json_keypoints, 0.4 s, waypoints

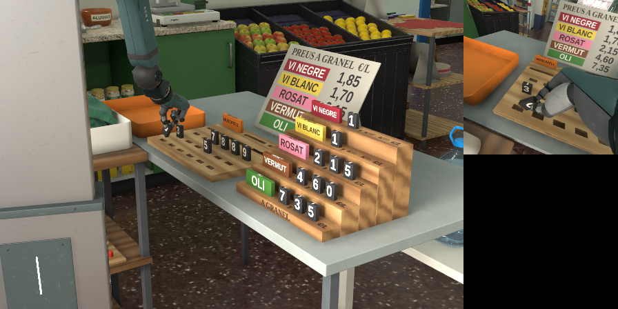R 524 -336 862, 45 17 -88, 29 -96 -4, 1, tips 15 33 125, 17 55 126, 6 44 64. Base. Camera -1323 -152 1398, 93 -18 -33, -20 -98 -1
{"arm": {"points": [470.1, -356.8, 967.6, 520.8, -326.0, 862.8, 527.0, -346.2, 862.0], "thumb": [15.0, 33.4, 124.6], "index": [16.7, 55.5, 126.0], "middle": [6.5, 43.7, 64.0]}, "base": [0.0, 0.0, 0.000]}

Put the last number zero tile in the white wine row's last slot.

{"arm": {"points": [367.3, -430.5, 1035.6, 394.5, -410.2, 920.1, 400.1, -429.4, 919.7], "thumb": [15.2, 42.7, 122.0], "index": [17.2, 47.0, 123.6], "middle": [6.4, 43.6, 63.8]}}
